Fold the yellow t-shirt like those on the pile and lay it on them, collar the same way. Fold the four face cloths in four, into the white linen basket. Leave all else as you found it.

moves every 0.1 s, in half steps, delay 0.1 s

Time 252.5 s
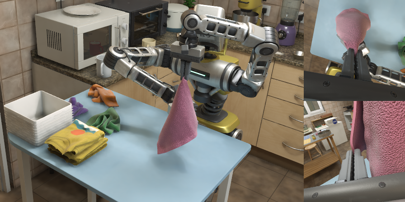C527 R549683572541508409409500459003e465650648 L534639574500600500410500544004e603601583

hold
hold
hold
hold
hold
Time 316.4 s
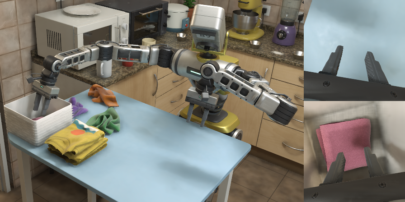C527 R388703617474594477420492559038e449655685 L548682571485599491407489535044e619653552

R512426507495508496500
R512432507495508496500
R515442510497508495506
R518454512499514492500
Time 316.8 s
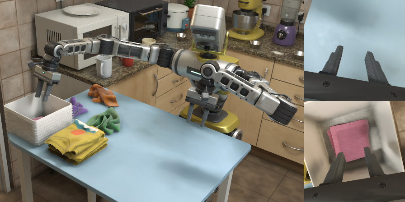C527 R391688618476594475422497563038e449650687 L548682571485599491407489535044e619653552

R523464516502520488500
R532470523504526485500
R539474531506528487500
R544476541506526487500
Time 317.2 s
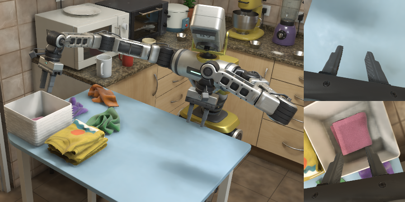C527 R396679622480596478432502573044e450646689 L548682571486599491407489535044e619653552

R549480547505526484500
R557484551505528484500
R558490552504526485500e503496551
R549494544504520488500
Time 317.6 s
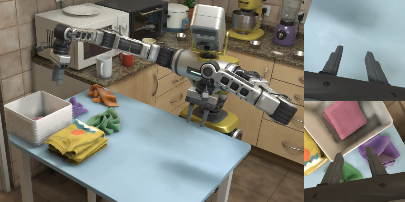C527 R407675632486598486448505586044e450645697 L548682571485599491407489535044e619653552

R535498533503514490500
R519500518502508494500
hold
hold
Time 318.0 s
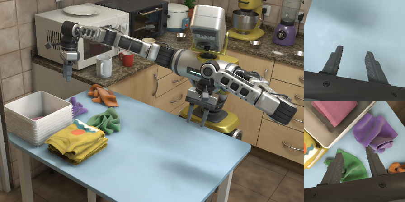C527 R414674639491599489459507591044e451645705 L548682571485599491407489535044e619654552

hold
R509506495501506498500
R520514488501516498500
R529524483501524496500
